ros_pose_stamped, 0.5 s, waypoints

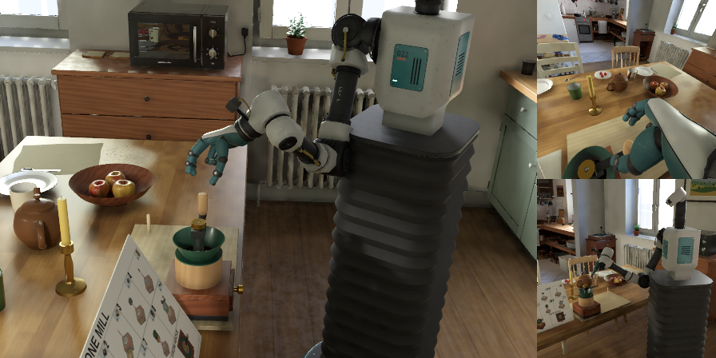R 496 -322 320, 49 -10 -87, -20 -98 0, 60, tips 15 10 125, 24 84 125, 6 84 125, -10 40 66, -22 39 60. Base. Camera 1534 464 902, -79 -46 -41, -52 85 4
pose: {position: {x: 0.4955, y: -0.3217, z: 0.3195}, orientation: {x: 0.961, y: -0.094, z: 0.258, w: 0.027}}
gripper: {position: 0.0597}
thumb: {thumb_x: 0.0152, thumb_y: 0.0096, thumb_z: 0.1248}
index: {index_x: 0.0236, index_y: 0.0842, index_z: 0.1251}
middle: {middle_x: 0.0063, middle_y: 0.0843, middle_z: 0.1253}
ring: {ring_x: -0.0098, ring_y: 0.0400, ring_z: 0.0662}
little: {little_x: -0.0215, little_y: 0.0394, little_z: 0.0595}
base: {forward: 0.0000, left: 0.0000, turn_left: 0.000}

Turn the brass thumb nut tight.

finished: true
